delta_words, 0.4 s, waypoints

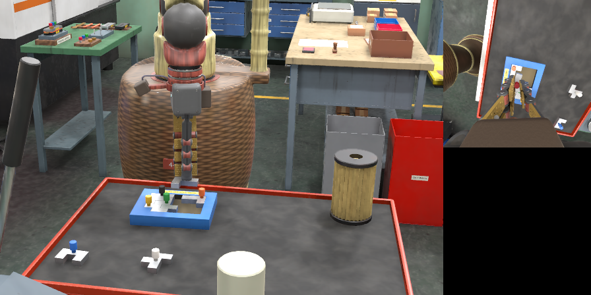R -65 470 1120, 0 100 0, 13 0 -99, 10. Camera 559, 0 35 94, 100 -1 0

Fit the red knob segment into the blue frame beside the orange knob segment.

R left 3 down 11 ccw 4 close 10
